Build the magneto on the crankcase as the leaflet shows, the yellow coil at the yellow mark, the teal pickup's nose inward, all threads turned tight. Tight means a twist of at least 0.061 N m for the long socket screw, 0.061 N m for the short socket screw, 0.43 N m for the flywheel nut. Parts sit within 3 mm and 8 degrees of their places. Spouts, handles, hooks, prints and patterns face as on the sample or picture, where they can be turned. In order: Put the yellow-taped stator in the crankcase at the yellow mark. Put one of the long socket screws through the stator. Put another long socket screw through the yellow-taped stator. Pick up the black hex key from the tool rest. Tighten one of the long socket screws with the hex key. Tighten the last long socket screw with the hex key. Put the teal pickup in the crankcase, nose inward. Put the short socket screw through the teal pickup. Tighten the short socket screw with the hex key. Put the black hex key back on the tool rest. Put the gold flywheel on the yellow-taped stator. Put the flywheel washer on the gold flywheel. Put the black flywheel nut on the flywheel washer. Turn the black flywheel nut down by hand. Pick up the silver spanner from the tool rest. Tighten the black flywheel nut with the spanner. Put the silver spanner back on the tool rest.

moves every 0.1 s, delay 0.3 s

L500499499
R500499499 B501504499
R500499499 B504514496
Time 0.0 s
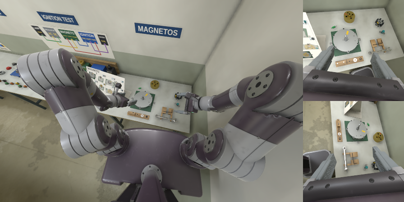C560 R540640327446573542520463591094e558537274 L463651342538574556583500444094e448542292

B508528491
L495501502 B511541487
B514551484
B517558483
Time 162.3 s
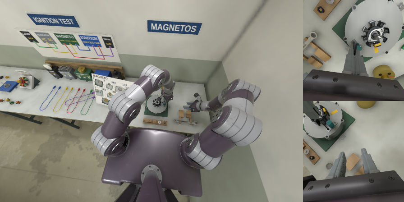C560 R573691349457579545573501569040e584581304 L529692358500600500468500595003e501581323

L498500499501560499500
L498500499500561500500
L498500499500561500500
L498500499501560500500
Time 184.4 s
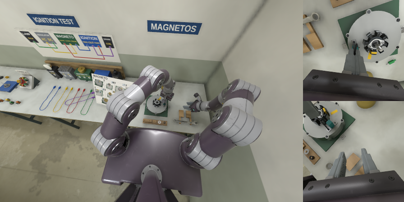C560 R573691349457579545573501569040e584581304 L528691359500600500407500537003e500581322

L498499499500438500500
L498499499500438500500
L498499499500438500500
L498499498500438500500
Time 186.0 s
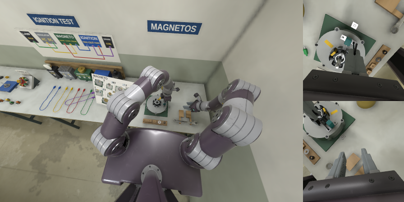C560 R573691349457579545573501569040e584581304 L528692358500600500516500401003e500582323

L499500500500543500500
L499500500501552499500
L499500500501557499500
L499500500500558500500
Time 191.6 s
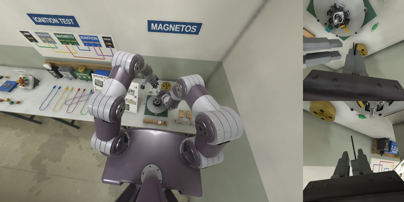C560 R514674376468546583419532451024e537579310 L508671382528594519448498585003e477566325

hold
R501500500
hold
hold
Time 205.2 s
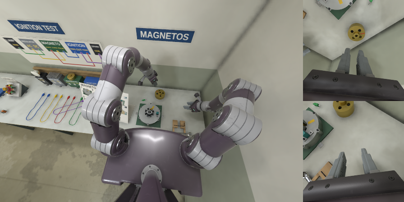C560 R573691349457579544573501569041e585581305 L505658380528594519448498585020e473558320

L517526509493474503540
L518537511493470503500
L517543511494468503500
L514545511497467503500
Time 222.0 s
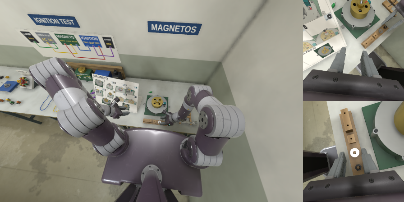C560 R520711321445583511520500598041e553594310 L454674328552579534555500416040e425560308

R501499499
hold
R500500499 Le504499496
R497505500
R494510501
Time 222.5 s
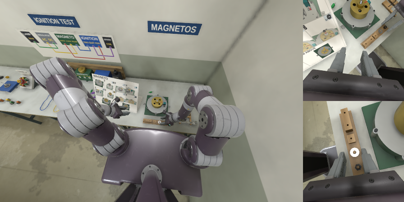C560 R521711321445583511520500598041e553594310 L455674328552579534555500416040e425560308

R491513502501500500500
R490514502
R492511501
R496507500
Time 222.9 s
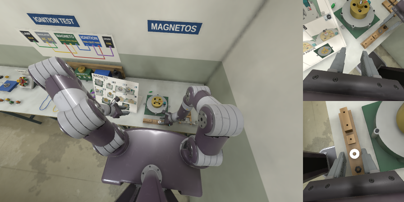C560 R519713322445583511520500598041e551595311 L455673328551579534555500416040e426559307

hold
R500500500
R500499500
hold
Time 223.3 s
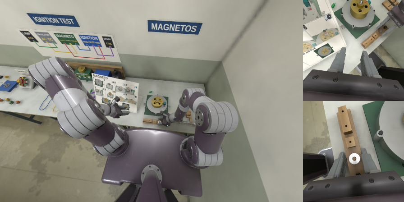C560 R516717322445583512520499598041e548601311 L455673328552579534555500416040e426559307

R500499499500501500460
hold
R501499499500500500500
hold
hold
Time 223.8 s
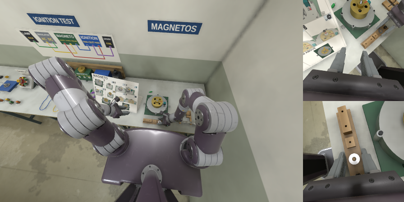C560 R516717323445583512521499598041e548601311 L455673328552579534555500416040e426559307

hold
hold
hold
R500499499
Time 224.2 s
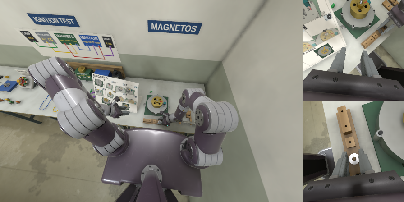C560 R516717323446583512521499598027e548601311 L455673328552579534555500416040e426559307

R500494500
R500486502
R499474509
R498464518
R497462527
R496465534
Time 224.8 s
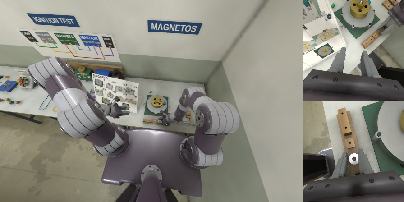C560 R516713323446583512521499598027e548595311 L455673328552579534555500416040e426559307

R496469540
R495472543
R495477545
R495481544
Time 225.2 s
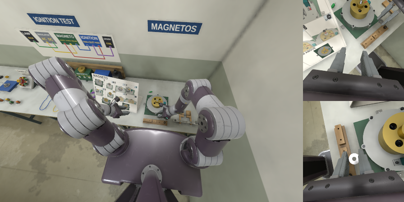C560 R514699336446583512521499598027e547582314 L455673328552579534555500416040e426559307

R496488542500500500500
R496494538
R497500528
R498502518
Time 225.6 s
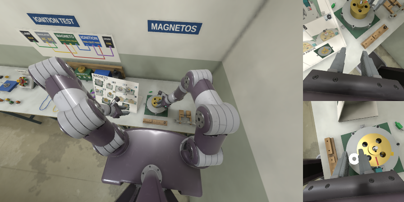C560 R512690354446583512520500598027e546579320 L455673328552579534555500416040e426559306

R499502508
hold
hold
hold
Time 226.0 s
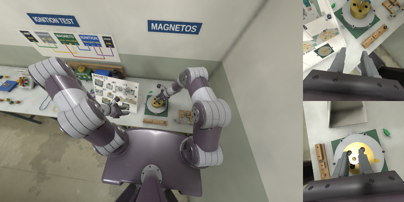C560 R511690365446583512520500598027e545582324 L455673327552579534555500416040e426559306

R502501499
R503503499
R502504499
R501505499
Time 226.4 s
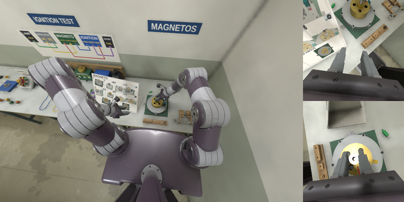C560 R510690365446583512521499598027e545582324 L455673328552579534555500416040e426559306

R500506499
R500508499
R501507499
R501505499
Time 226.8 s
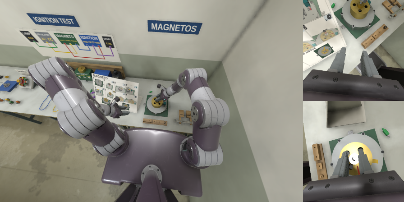C560 R511692366446583512521500598027e546585325 L455673328552579534555500416040e426559306

R501502499
hold
hold
R501499499500500501511
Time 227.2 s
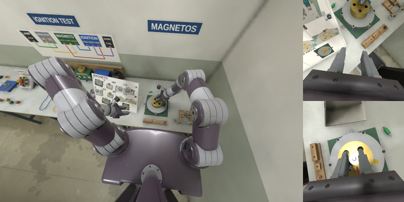C560 R511695366446583512521500598027e546587325 L455673328552579534555500416040e426559306

hold
R501499499500500500500
hold
R500499499
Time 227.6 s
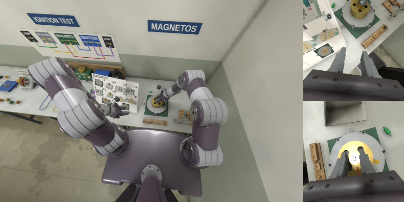C560 R511695366445583512521500598038e546587325 L455673328552579534555500416040e426559306

hold
hold
hold
R502493499 L500495506501504502500
R506486498 L501490513502509505500
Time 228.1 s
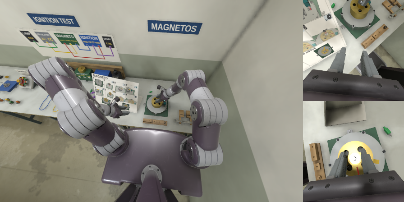C560 R511695366445583512521500598038e546587325 L455673328552579534555500416040e426559306

R515476496501502501500 L512489517501517507500
R526470492502505502500 L526492514499524507500
R541473488501510502500 L541499503495530507500
R553481485500513502503 L549505489492532507492
R560491482499516502500 L550510478490532508500
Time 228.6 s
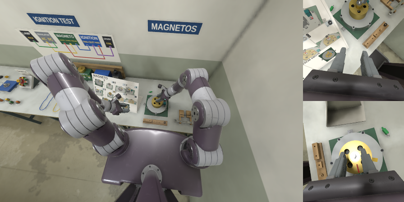C560 R515688365445582514523499597038e550579322 L458670333551582526539504408040e435554311

R563499481499518502500 L547513472490531509500
R564505480500519502500 L543515475493531510500
R564510480500520502500 L540517481496531512500
R561514482500520501500 L540519487500530513500
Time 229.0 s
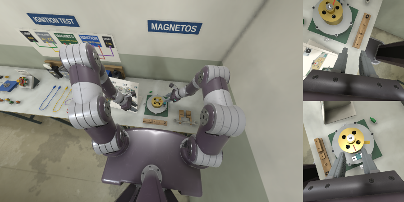C560 R537682359446581525542499591041e564573314 L476673329545589493495494400032e454554320

R556517484500518500500 L540522491503530513500
R542516487501513500500 L542525493507529513500
R527513491501509499500 L544528494510528512500
R513507495500505499500 L547533494512524510500
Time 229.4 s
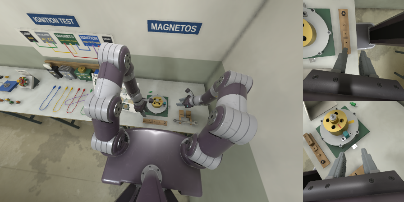C560 R562686351453579540565501576041e580577307 L492681323520594474455486412032e479560323

L547537495513517507500
L545542496513503502500
L539544496512491498500
L527537497508485496500
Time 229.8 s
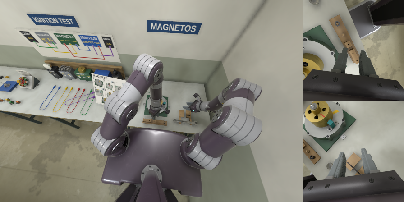C560 R572691349458579545573500568041e584580305 L511694321495599485428486432032e506571316

L515527498505485495500
L506514499
L500505499501496498500
hold
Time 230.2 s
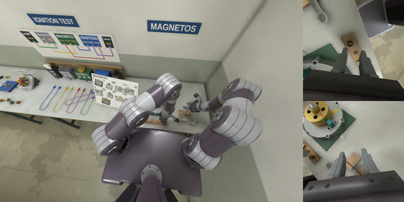C560 R572691349458579545573500568041e584580305 L526710320497600498436497423032e517585312

hold
hold
hold
hold
